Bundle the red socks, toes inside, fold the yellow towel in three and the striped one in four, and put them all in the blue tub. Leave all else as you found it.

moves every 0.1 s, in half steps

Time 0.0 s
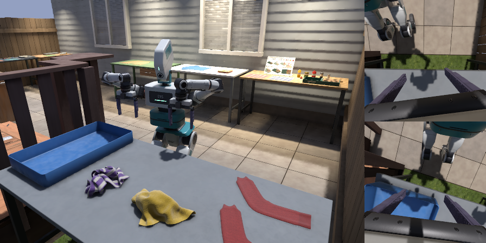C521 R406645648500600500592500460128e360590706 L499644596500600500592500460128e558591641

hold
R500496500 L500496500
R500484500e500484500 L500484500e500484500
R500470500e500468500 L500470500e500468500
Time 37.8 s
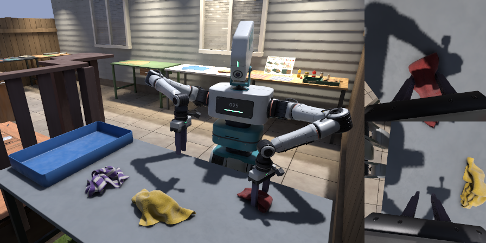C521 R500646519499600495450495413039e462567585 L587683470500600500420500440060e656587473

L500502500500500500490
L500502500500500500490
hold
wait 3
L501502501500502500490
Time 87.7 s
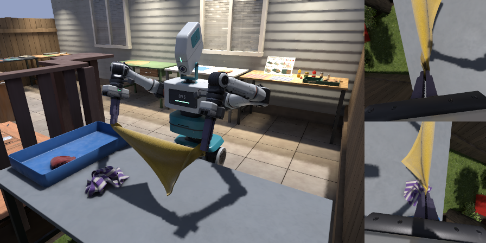C521 R419608518493591459446462425003e408560618 L522608451479591463550542576005e591575519

hold
hold
hold
hold
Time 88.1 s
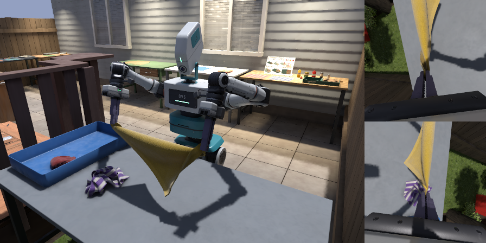C521 R419608518493591459446462425003e408560618 L522608451479591463550542576005e591575519

hold
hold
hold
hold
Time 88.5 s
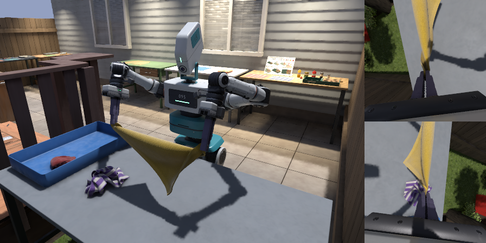C521 R419608518493591459446462425003e408560618 L522608451479591463550542576005e591575519

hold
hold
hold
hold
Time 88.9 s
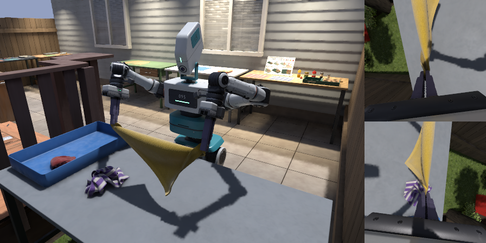C521 R419608518493591459446462425003e408560618 L522608451479591463550542576005e591575519

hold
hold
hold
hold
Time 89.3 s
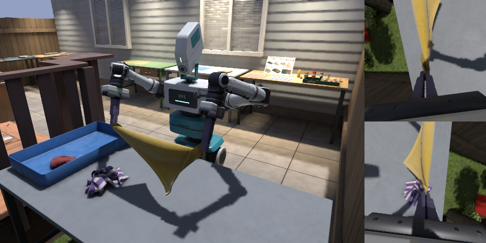C521 R419608518493591459446462425003e408560618 L522608451479591463550542576005e591575519

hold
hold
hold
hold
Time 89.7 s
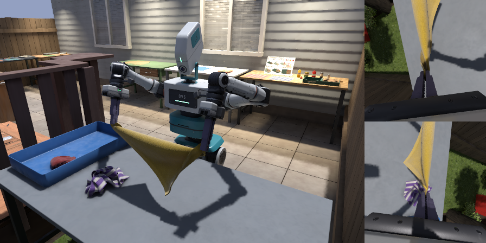C521 R419608518493591459446462425003e408560618 L522608451479591463550542576005e591575519

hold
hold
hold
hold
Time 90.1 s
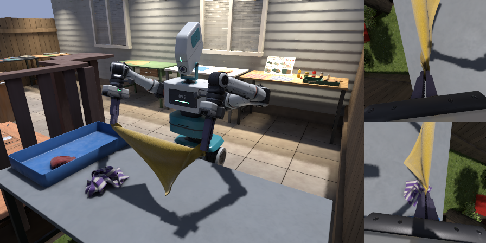C521 R419608518493591459446462425003e408560618 L522608451479591463550542576005e591575519

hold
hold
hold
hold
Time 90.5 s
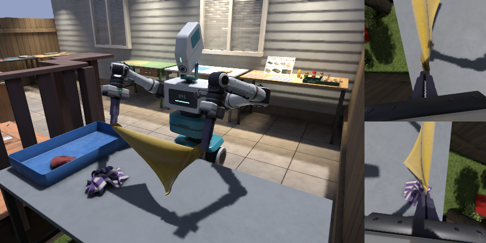C521 R419608518493591459446462425003e408560618 L522608451479591463550542576005e591575519

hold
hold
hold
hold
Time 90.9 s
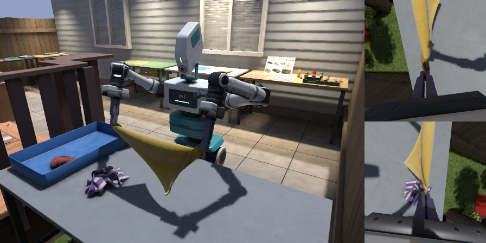C521 R419608518493591459446462425003e408560618 L522608451479591463550542576005e591575519

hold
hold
Le497510494
Le493522490
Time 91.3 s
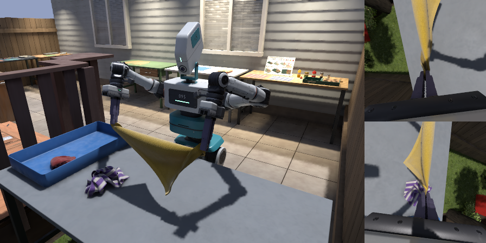C521 R419608518493591459446462425003e408560618 L522607451479591463550542576005e590576518

Le492528488
Le491530487
Le488528487
Le486526488
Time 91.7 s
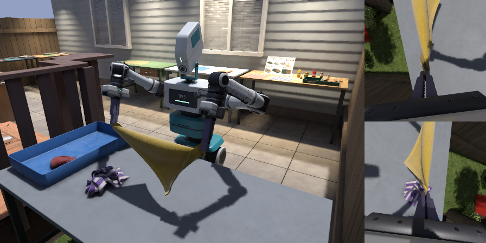C521 R419608518493591459446462425003e408560618 L522608451479591464550542576005e589582516

Le489526491
R506500503 L506500503
R518500513 L518500513
R536498527499500499500 L537498528500500497500
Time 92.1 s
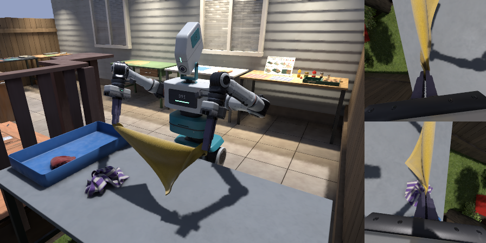C521 R422608520493591459446462425003e408560619 L525608453480591463550542576005e589586515

R560498545499498496500 L560498545499500496500
R580498557502498493500 L578500556499500496500
R588498563503498489500e497482530 L589500565500500494500
R591500566508496485500e499484525 L592500568500500494500
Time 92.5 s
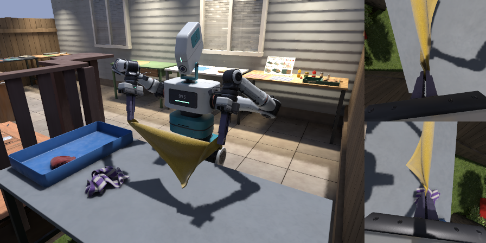C521 R440608532500591459445466424003e407557625 L542608465483591461551542575005e604589521

R591500569511496482500e499490520 L592500568500500492500
R592500568512496481500e498496513 L592502568500498492500
R591500566512496478500e498496510 L593500566499498490500
R582500560511496479500e500498508 L584500562500500492500
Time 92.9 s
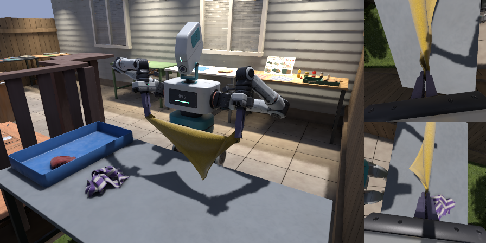C521 R459608547514593467443480420003e406555629 L562608480488591459552540575005e620593533

R560500545509496486500e501498504 L560500545502500493500
R543500532507498490500 L541502530
R536500524506498489500 L534502526502500496500
R536500524505498490500 L534500526499500496500
